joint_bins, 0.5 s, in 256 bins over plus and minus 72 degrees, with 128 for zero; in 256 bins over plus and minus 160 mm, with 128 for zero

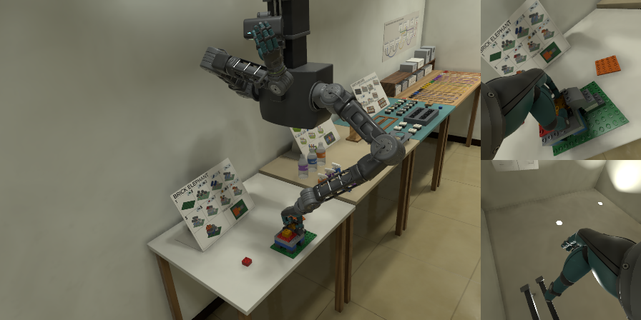R joints 126 -7 -97 94 -25 -96 -31, 396 159 1700, 11 -41 91, 63 73 25, 96, tips 15 -12 123, 21 106 124, 4 106 125, -13 107 122. L joints 45 65 -98 112 84 -26 -54, 290 184 844, 0 -1 -100, -3 100 -1, 17, tips 17 -24 108, 17 -66 109, 6 -45 62, -10 -43 55. Torso joints 502. Base. Camera 1350 999 1862, -62 -64 -44, -68 73 -11

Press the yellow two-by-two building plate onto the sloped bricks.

128 128 128 128 128 128 128 255 128 128 128 128 128 128 128 128 128 128 128 128 128 127 128 128 126 128 130 5 128 128 128 128 128 128 128 128 128 128 128 128 128 128 128 128
